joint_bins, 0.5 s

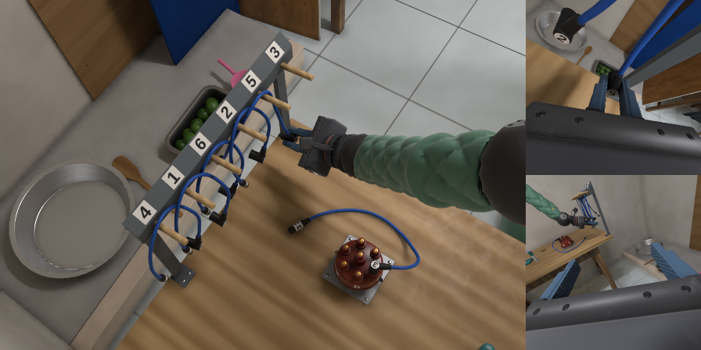R joints 6 32 -16 132 -99 45 -29, 594 -72 187, 39 92 -7, 92 -39 -10, 110. L joints -35 122 -13 116 -32 -33 -8, 706 608 103, 86 0 -52, 19 -93 31, 19. Torso joints 671. Camera 282 1062 1198, 34 -29 -89, -78 -62 -10

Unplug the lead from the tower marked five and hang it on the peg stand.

128 128 128 128 128 128 128 255 106 131 138 123 131 115 119 90 128
